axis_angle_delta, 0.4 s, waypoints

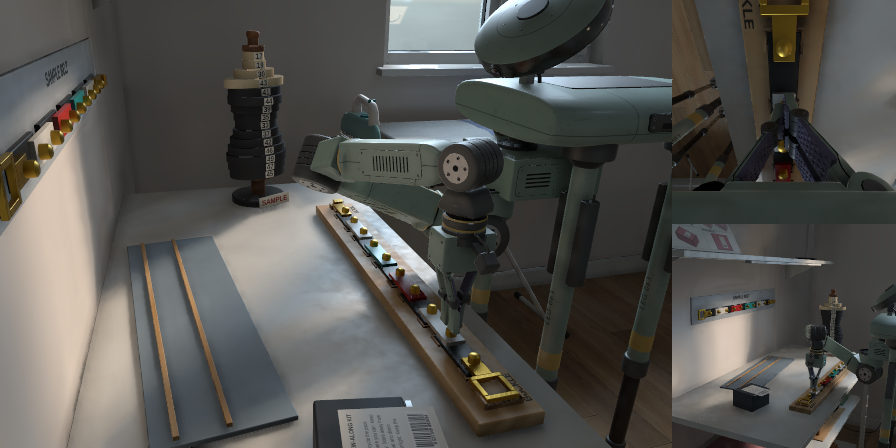R 423 286 69, 0 1 -100, 100 0 0, 0. Base. Camera 809 947 514, -26 -89 -37, -96 27 2

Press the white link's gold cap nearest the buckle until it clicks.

position: 0.0 -0.3 -2.3; rotation: -0.88 0.47 0.03 0.4; gripper: 0.0
base: 0.0 0.0 0.0
